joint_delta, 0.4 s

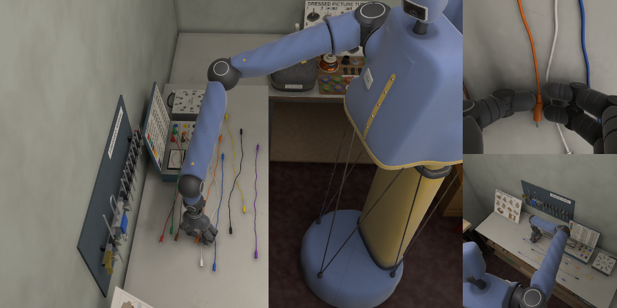R joints 79 6 -112 67 -65 -1 9, 821 74 804, -1 0 -100, -81 59 1, 10, tips 0 -17 159, 15 16 159, -15 16 160. Torso joints 866. Base. Camera 898 1048 2503, -14 -62 -77, -97 24 -2

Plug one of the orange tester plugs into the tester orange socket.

R499499499498501499499491t500502500i500494501m500497501 B500500500
